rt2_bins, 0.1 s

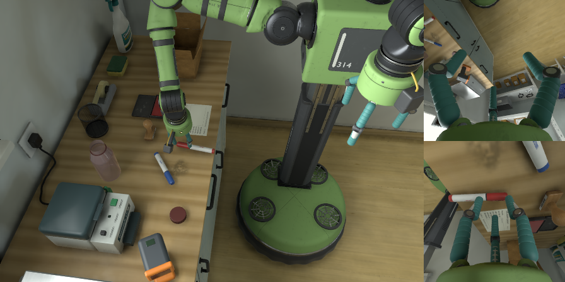R 189 -486 56, -15 2 -99, 38 -92 -8, 47. L 409 -61 464, 0 0 -100, 0 100 0, 102. Camera 848 -281 965, -59 -10 -80, -13 99 -2

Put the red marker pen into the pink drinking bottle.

0 128 128 121 128 128 128 137 128 128 128 128 128 128 0
